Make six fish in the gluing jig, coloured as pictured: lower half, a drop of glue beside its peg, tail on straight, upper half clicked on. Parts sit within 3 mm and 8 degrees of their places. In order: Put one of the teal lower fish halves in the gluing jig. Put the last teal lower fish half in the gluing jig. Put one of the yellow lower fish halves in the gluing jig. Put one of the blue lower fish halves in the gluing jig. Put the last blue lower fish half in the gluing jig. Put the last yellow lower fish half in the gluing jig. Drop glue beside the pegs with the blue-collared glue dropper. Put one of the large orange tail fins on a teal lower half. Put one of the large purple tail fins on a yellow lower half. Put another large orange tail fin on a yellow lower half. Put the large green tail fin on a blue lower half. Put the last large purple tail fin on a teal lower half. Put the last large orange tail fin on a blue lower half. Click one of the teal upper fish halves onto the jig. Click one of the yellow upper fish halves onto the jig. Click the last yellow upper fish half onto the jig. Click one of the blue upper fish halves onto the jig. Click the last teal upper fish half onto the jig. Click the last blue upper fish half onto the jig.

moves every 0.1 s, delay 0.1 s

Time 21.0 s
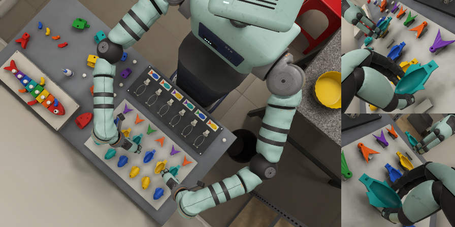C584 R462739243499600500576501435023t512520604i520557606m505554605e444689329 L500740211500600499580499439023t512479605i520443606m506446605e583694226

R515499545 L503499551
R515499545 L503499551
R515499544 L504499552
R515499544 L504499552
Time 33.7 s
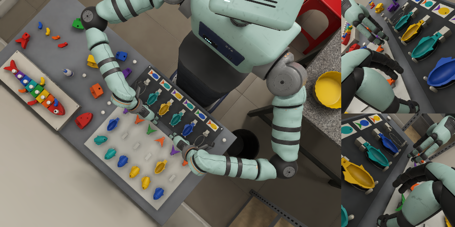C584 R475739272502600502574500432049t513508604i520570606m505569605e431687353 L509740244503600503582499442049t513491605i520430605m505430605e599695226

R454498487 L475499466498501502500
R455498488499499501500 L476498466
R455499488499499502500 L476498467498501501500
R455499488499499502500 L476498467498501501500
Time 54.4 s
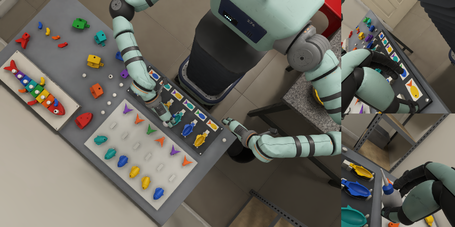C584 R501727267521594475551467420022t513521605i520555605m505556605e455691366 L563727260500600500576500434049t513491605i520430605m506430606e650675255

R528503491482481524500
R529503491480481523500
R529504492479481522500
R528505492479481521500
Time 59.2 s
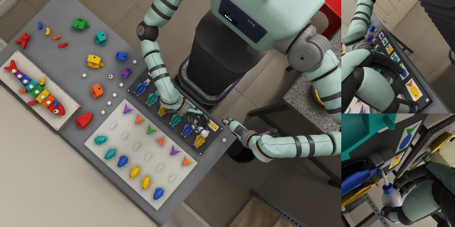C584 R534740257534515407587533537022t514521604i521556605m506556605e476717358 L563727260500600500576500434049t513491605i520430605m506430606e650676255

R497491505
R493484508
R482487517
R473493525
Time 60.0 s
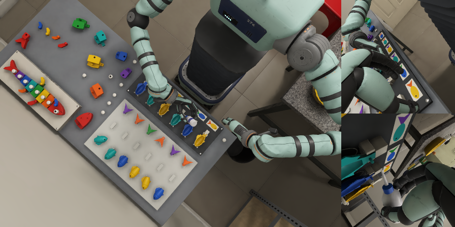C584 R520737269533515407587533536022t514521604i521556605m506556605e466715370 L563726260500600500576500434049t513491605i520430605m506430606e650676255

hold
Rt499511497
R500500502
R500504502500500501500
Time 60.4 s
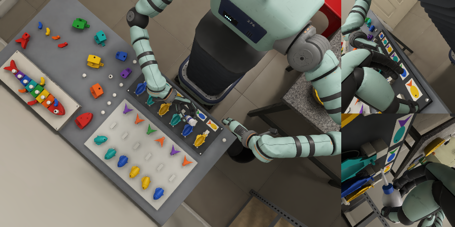C584 R520737269534515407587533537022t513521604i521556605m506556605e465716371 L563727260500600500576500434049t513491605i520430605m506430606e650676255

R501507502
R501507502500500501500
R500505501
R500502501
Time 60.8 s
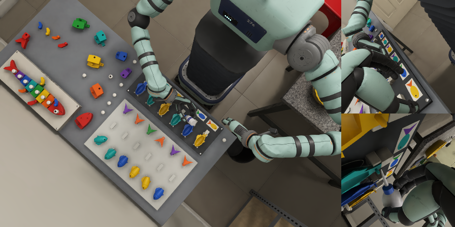C584 R520740270533515407586535537022t513521604i521555605m506556605e466717371 L563727260500600500576500434049t513491605i520430605m506430606e650676255

R500498502
R498490504
R493484507
R482487516
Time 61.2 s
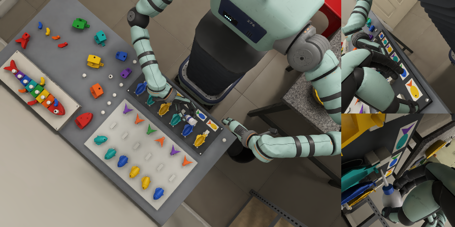C584 R519738270533515407586535537022t513521604i521555605m506556605e466717371 L563727260500600500576500434049t513491605i520430605m506430606e650676255

R473494525t502511497i499496499
R472498526
R477500521e498505522
R487501512
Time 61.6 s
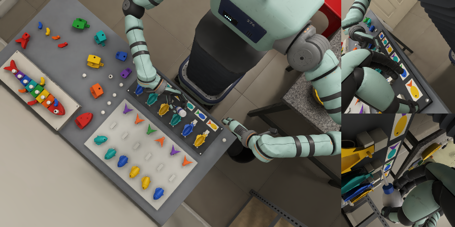C584 R508737280533516407586535537022t514521604i520556605m506556605e461715381 L563726260500600500576500434049t513491605i520430605m506430606e650676255

hold
hold
hold
hold
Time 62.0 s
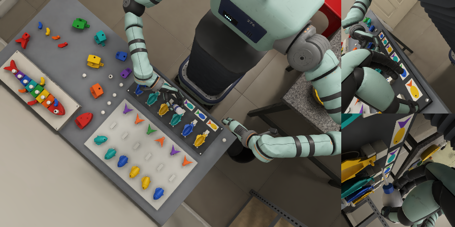C584 R506737281533515407586535537022t514521604i520556605m506556605e461716385 L563727260500600500576500434049t513491605i520430605m506430606e650676255

hold
R499503502498500502500t500511498i499495499
R498507502e507509502
R498506502499500501500e508511501
R499504501499500501500e507508500
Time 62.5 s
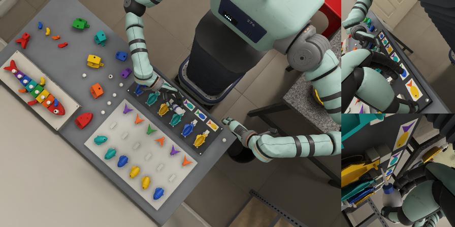C584 R506739281533515407586537536022t514521604i520556605m506556605e462718385 L563726260500600500576500434049t513491605i520430605m506430606e650676255

R500502501
R500498501
R498491504
R493484508
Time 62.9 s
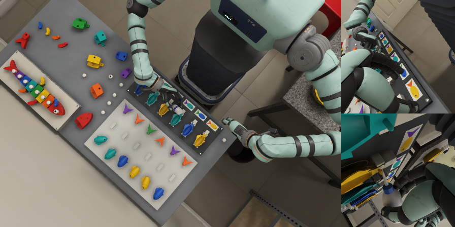C584 R505740281533514407585538536022t514521604i520556605m506556605e464720386 L563726260500600500575500434049t513491605i520430605m506430606e650676255

R483488516
R475494524e496499522
R473498525e502506522
R478500520e507510517
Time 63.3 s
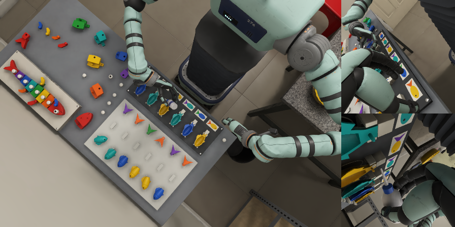C584 R498736288533514407585538536022t514521604i520556605m506556605e461718392 L563727260500600500576500434049t513491605i520430605m506430606e650676255

R488501511t499511497e506508508
R497500504
R500499501
hold
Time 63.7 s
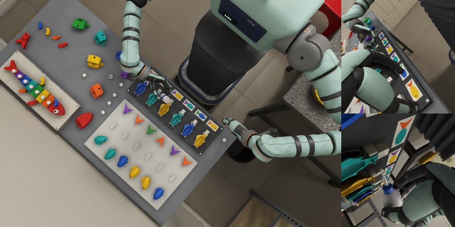C584 R492737293533514407585538536022t513521604i520556605m506556605e463721397 L563726260500600500576500434049t513491605i520430605m506430606e650676255

R501499501
R501504501501500498500
R501508501502500496500
R501508501
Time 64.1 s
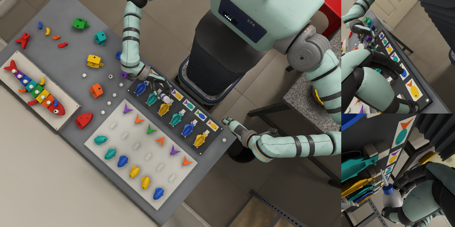C584 R492738293533514407586536536022t513521604i520556605m506556605e463721397 L563726260500600500576500434049t513491605i520430605m506430606e650676255

R501505501e506507498
R500502501e507508498
R500499501e505505498
R498491504e499499501
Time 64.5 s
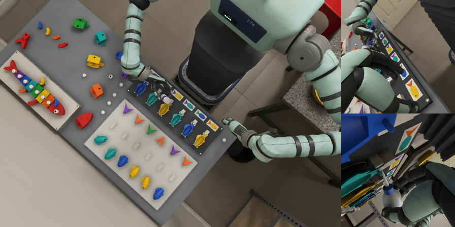C584 R492741293534515407587534537022t513521604i520555605m506556605e466724397 L563727260500600500576500434049t513491605i520430605m506430606e650676255

R493484507
R482487516
R474494524e499498516
R473498525e504503515
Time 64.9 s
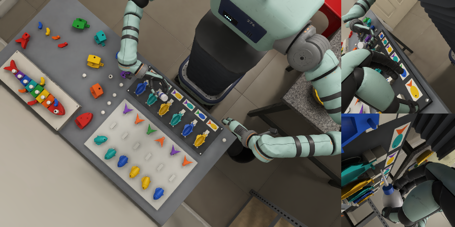C584 R488737296534515407587534537022t513521604i520555605m506556605e464722400 L563727260500600500576500434049t513491605i520430605m506430606e650676255

R478501521e506505510
R487501512e504504504
Re502502499
hold
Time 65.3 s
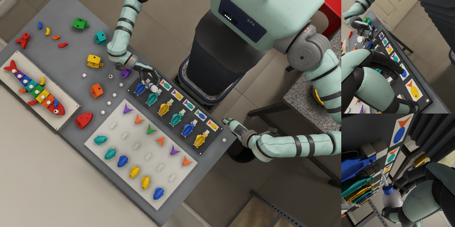C584 R479737305534515407587534537022t513521604i520555605m506556605e466723405 L563726260500600500576500434049t513491605i520430605m506430606e650676255

hold
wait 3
R501499501
hold
Rt502511497
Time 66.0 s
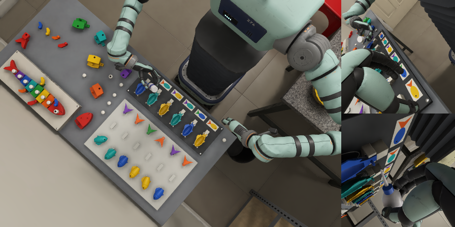C584 R479737304534515407587534537022t513521604i520555605m506556605e466724405 L563726260500600500576500434049t513491605i520430605m506430606e650676255

hold
R500499501
R500501501
R500505502500500499500
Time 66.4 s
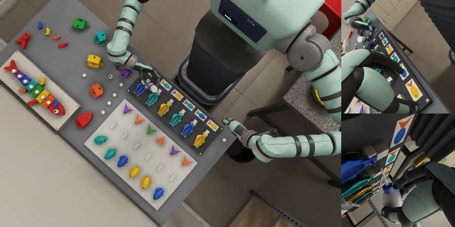C584 R479737304534515407587534537022t514521604i520556605m506556605e466724405 L563726260500600500576500434049t513491605i520430605m506430606e650676255

R500507502
R500506501500501499500e505506498
R500503501e506507497
R500501501e505506496
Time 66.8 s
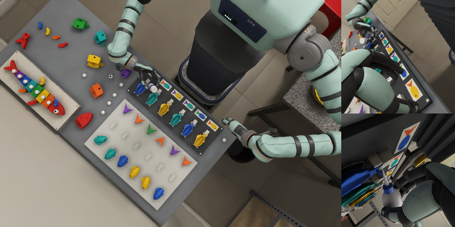C584 R479740305533514407587533536022t514521604i520556605m506556605e468726405 L563727260500600500576500434049t513491605i520430605m506430606e650676255

R500496501501501500500t500511498e502502497
R500488500503502499500e497497499
R501484499508507496500
R501485497517515491500
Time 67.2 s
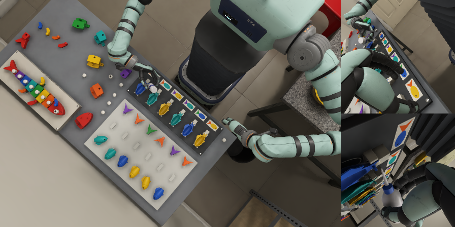C584 R478738304531518406589530535022t514521604i520556605m506556605e469726405 L563726260500600500576500434049t513491605i520430605m506430606e650676255

R501487495523521487500
R501489494525522486500
R500491493525522485500
R499492491525522484500
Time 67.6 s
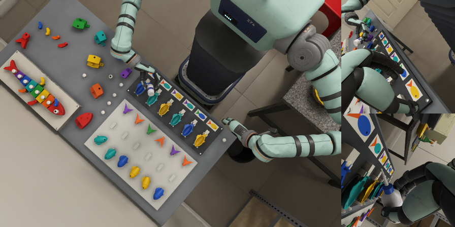C584 R478734302508547412599504511022t513521605i520556605m506556605e464721407 L563726260500600500576500434049t513491605i520430605m506430606e650676255

R499492490524521483500
R498492489524521482500
R498492489523521481500
R497492489522521481500
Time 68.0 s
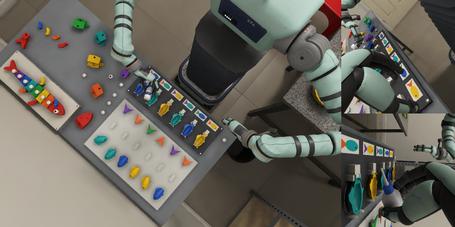C584 R477732297498575434595481475022t513521605i520556605m506556605e457712403 L563726260500600500576500434049t513491605i520430605m506430606e650676255

R497493489522521480500
R497493490521521479500
R496494490520521478500
R495494490519521477500
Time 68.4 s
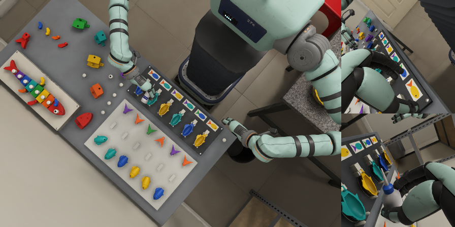C584 R475730293508592462573469439022t513521605i520556605m506556605e452703395 L563726260500600500576500434049t513491605i520430605m506430606e650676255

R495494490518522477500
R495495490517522476500
R496495490516522475500
R495495491514522475500
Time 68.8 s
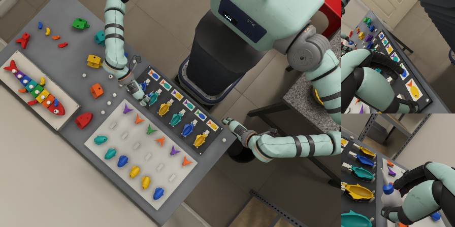C584 R474729289533593482536470412022t513521605i520556605m506556605e451698389 L563726260500600500576500434049t513491605i520430605m506430606e650676255

R495496492512522475500
R495497492511523474500t499511497i500496499
R495497493510523474500
R496497494508524474500
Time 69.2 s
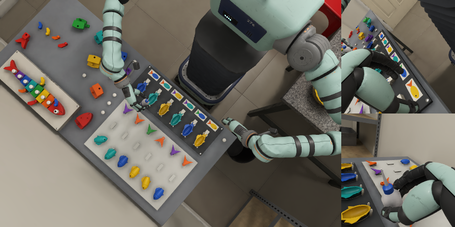C584 R473727284561577483493483402022t513521604i520556605m506556605e450697388 L563726260500600500576500434049t513491605i520430605m506430606e650675255

R497498495506523475500
R497497495504520479500
R498497496502514486500
R499498498500506493500
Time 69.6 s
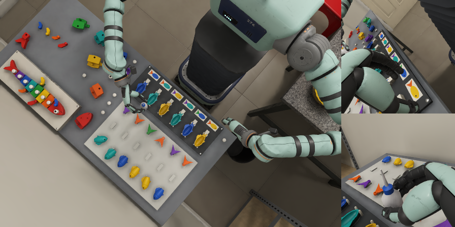C584 R471726281576555466460500409022t512521604i521555605m506556605e450697390 L563726260500600500576500434049t513491605i520430605m506430606e650676255

Re499498499
hold
R501498501500500501500
hold
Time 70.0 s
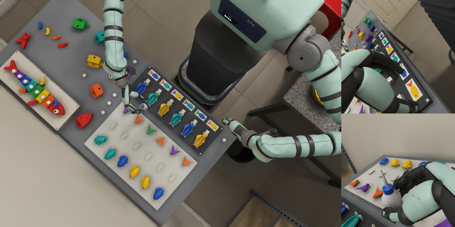C584 R471726280577552464457502410022t512521604i521555605m506556605e450696391 L563727260500600500576500434049t513491605i520430605m506430606e650676255

hold
Rt501511497 B501498500
B503491500
B505482500
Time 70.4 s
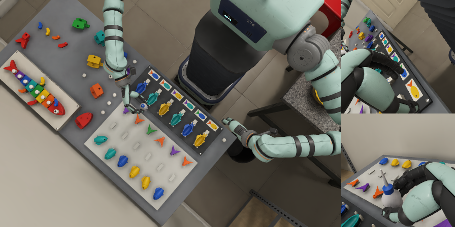C584 R471726280577553464457501410022t512521604i521555605m506556605e449696391 L563727260500600500576500434049t513491605i520430605m506430606e650676255

B508473500
R496499504 B510464500
B513456500
B515450500
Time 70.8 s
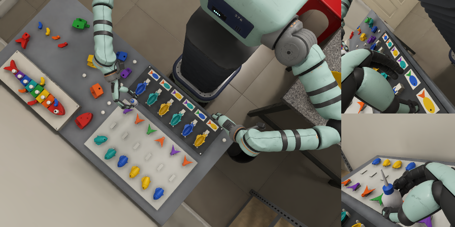C584 R458726286577553464457502410022t513521604i521555605m506556605e439696396 L550727266500600500576500434049t513491605i520430605m506430606e639676260

B516445499
B517440499
Rt502511498 B519437500
B519436500
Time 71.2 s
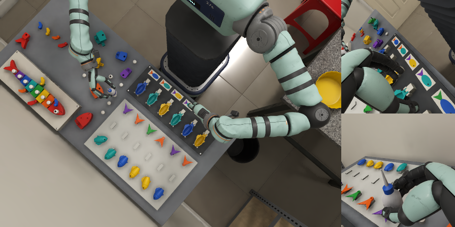C584 R434726297577553464457502410022t513521604i521555605m506556605e416696406 L526727277500600500575500434049t513491605i520430605m506430606e616676271

B519436499
B518437499
B518440500
B517445500
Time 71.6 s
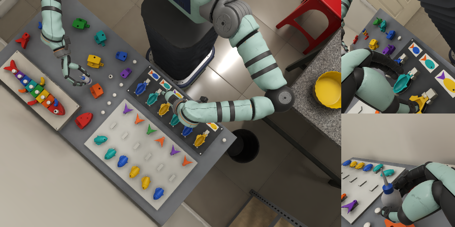C584 R407726310577553464457502410022t514521604i521556605m506556605e389696419 L498726289500600500575500434049t513491605i520430605m506430606e589676283

B515451500
B512457500
B510464500
B508473499
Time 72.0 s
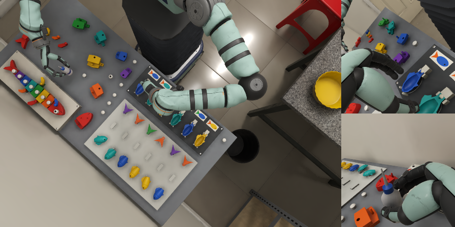C584 R387726319577553464457502410022t514521604i521556605m506556605e367696428 L478726298500600500575500434049t513491605i520430605m506430606e568675292

B505482500
B502491500
hold
hold
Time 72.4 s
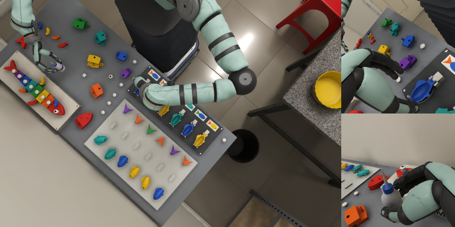C584 R380726322577553464457502410022t514521604i521556605m506556605e359696432 L472726302500600500575500434049t513491605i520430605m506430606e560675296

hold
hold
hold
R498512502499500500500
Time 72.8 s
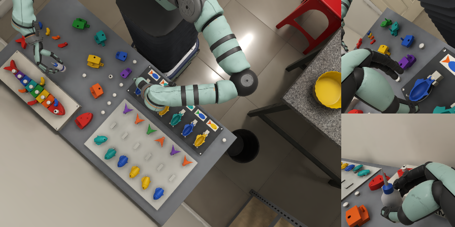C584 R381726322577553464457502410022t514521604i521556605m506556605e359696432 L472727301500600500575500434049t513491605i520430605m506430606e559676296

R498525502498500501500
R499530502498500501500
R500529501
R501526501
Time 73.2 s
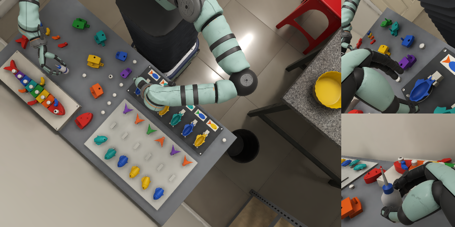C584 R380737322577553463457499410022t514521604i521556605m506556605e362703432 L472726301500600500575500434049t513491605i520430605m506430606e559676296

R501521501
R501514501
R500509501
R500506501
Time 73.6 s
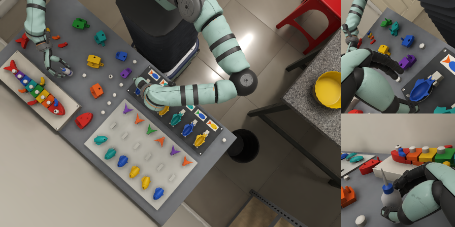C584 R380746322577553463457499410022t514521604i521556605m506556605e366710431 L472726301500600500575500434049t513491605i520430605m506430606e559676296

R501504501
R501502501
hold
Rt499511497m499495499
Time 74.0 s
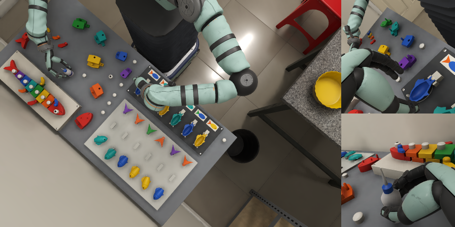C584 R380748322577553463457499410022t514521604i521556605m506556605e367712431 L472726301500600500575500434049t513491605i520430605m506430606e559676296

hold
Rt499508498m499496499 L500499501500501500500
R499499501t500503500i500499500m500498500 L496500504500504500500
R499499502t500499500i500501500m501500500 L492501507500508500500
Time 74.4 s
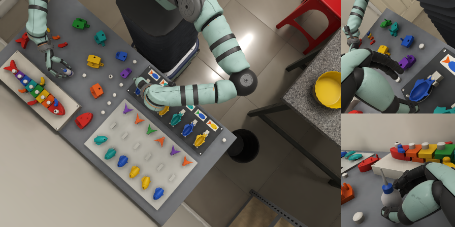C584 R380748322576553463457499410023t514521604i521556605m505556605e367712431 L472727301500600500574500433049t513491605i520430605m506430606e559676296

R499498502t500499500m501501500 L488502510500515500500
Rt500498500i500502500m500502500 L485504512500520500500
R498497502t500498500i500503500m500503500 L482505514500522500500
R497496503t500495500i500507500m500506500 L482505515500522500500
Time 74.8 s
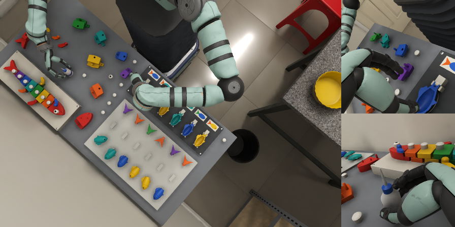C584 R380748322576553463457499410027t514518605i521558605m506558605e367712431 L466729306500600501556500417049t513491605i520430605m506430606e551682292

R493493505t500490500i500511500m500511500 L482505515499522500500
R488489507t499492500 L482504516500523500500
R483485510i499506500 L482504515500523500500
R480483511 L482505515500522500500
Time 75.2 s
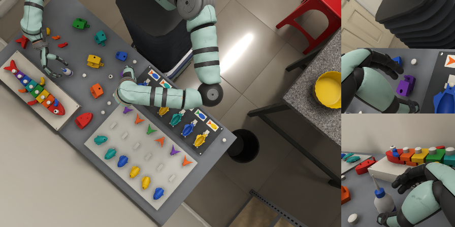C584 R375744324576553463457499410046t513510605i521568605m506569605e366711433 L458732312501600501524500403049t513491605i520430605m506430606e535689289

R487480508 L482505515500522500500
R496476504 L482505515499523500500
R501466501501499504500e487473501 L482505515499523500500
R501460503504497511500 L482505515500522500500
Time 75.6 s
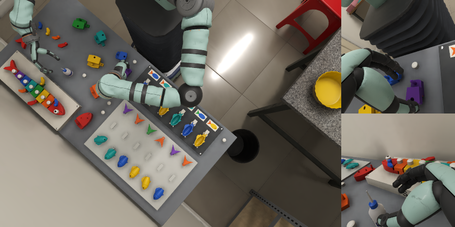C584 R370735327576553463457499410048t513509605i520570605m506570605e363706436 L449735318501600500489500401049t513491605i520430605m506430606e517692288

R498468515507495520500 L482505514500522500500
R494481528510493528500 L483505514500522500500
R492489537511492532500 L483505515500522500500
R491494541511491532500 L484504514499521501500
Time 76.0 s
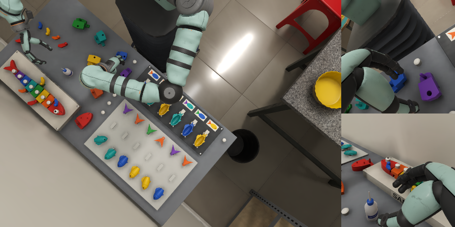C584 R368725334560576474464496407048t513509605i520570605m506570605e357687440 L442737323502600500460501409049t513491605i520430605m506430606e500693291

R491497542512491532500 L486503511499518501500
R492498540512492531500 L490502508500513500500
R494502532510494526500 L496501505500507500500
R496505523507495520500
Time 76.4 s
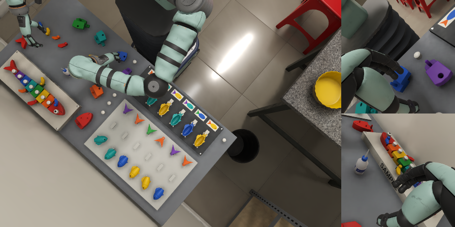C584 R362725354514599494478498403048t513509605i520570605m506570605e356672451 L435739329502600499435500424049t513491605i520430605m506430606e487692296

R498504512504497511500
R500500503502499503500
hold
R502499500
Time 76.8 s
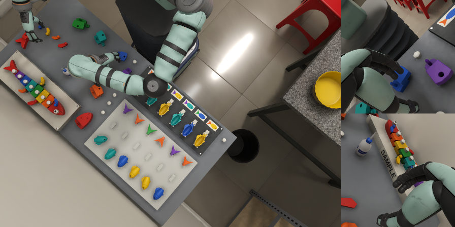C584 R360727358500600500482500402048t513509605i520570605m506570605e357670454 L435740329501600499435500424049t513491605i520430605m506430606e487692296

hold
hold
R502498500
R503498500 L502499499
hold
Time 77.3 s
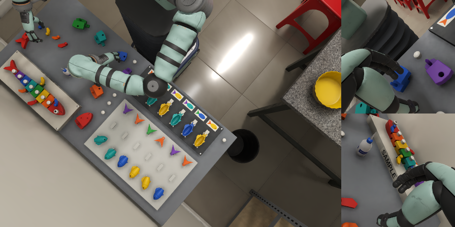C584 R360727358501600500482500402048t513509605i520570605m506570605e357670454 L435740329501600499435500424049t513491605i520430605m506430606e487692296

hold
hold
B501502500
B502509500
B505518500
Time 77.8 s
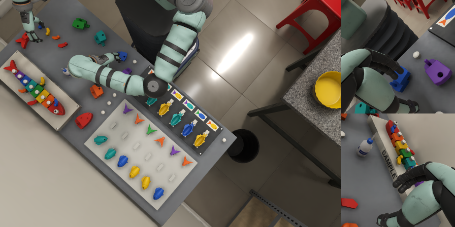C584 R360727358501600500482500402048t513509605i520570605m506570605e357670454 L435740328501600499435500424049t513491605i520430605m506430606e487692296

B508527500
R504498496 L504499497 B510536499
B512544499
B514551500
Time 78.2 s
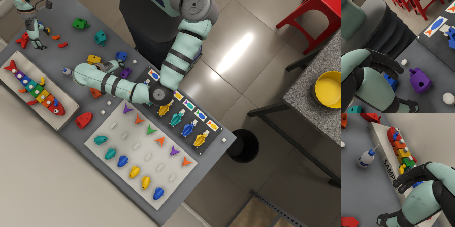C584 R367727349501600500481500402048t513509605i520570605m506570605e363670443 L441740319501600499435500424049t513491605i520430605m506430606e494692286

B516556500
B517560499
B517563499
B517565500
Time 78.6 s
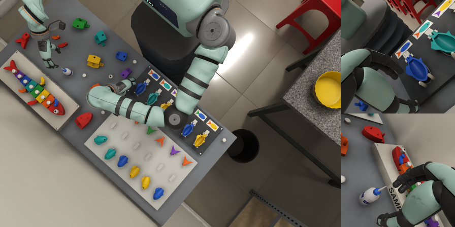C584 R381727328501600500481500402048t513509605i520570605m506570605e377670423 L455739298501600499435500424049t513491605i520430605m506430606e507692265

B518565500
B518563499
B517560499
B515556500
